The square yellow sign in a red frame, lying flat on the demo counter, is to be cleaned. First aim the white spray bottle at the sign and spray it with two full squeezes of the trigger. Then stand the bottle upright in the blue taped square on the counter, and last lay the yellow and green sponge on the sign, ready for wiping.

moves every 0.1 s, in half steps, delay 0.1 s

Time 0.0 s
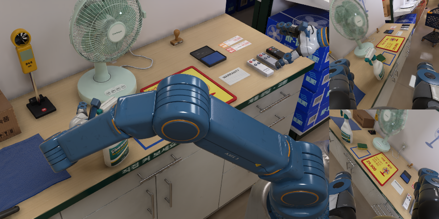C542 R596681530417545535518462591115t500428616i515570617m485570617e664596468 L461682441528540587593512465114t500572616i515429617m485429617e509619380

hold
R500502500 L500502500
R500512500e500512500 L500512500e500512500
R501524498e501526498 L500524500e500524500
R501534498e501536498 L501534498e500536500
R500542500e499540502 L501542498e500540500
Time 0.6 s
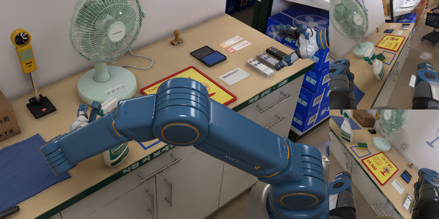C542 R596684530418545535518462591115t500428616i515570617m485570617e664599468 L461685442528540587593512465114t500572616i515429617m485429617e509622380

R500550500e497544510 L500550500e496546500
R500546500e499542506 L500546500e497544501
R500542500e501542503 L500542500e500542500
R501540498e500540500 L500540500e500540500
